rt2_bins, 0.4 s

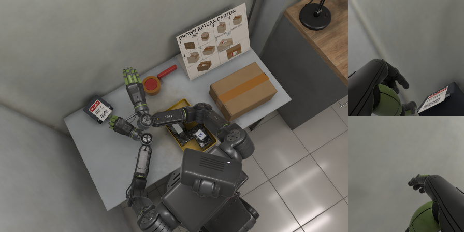R 611 -101 308, 77 -36 -52, 47 -23 85, 96, tips 15 -20 118, 21 113 119, 4 114 121, -13 114 117, -27 110 98. L 604 84 127, 83 29 -47, -45 -15 -88, 15, tips 15 -26 124, 15 -68 125, 6 -44 74, -10 -40 66, -22 -39 60. Base. Camera 34 51 1482, 25 -15 -96, -68 -73 -6

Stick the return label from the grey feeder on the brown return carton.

0 128 128 128 128 128 128 0 128 128 128 128 128 128 128 128 128 128 128 128 128 128 128 139 129 103 128 128 128 214 128 128 128 128 128 128 128 128 128 128 128 128 128 128 128 128 128 128
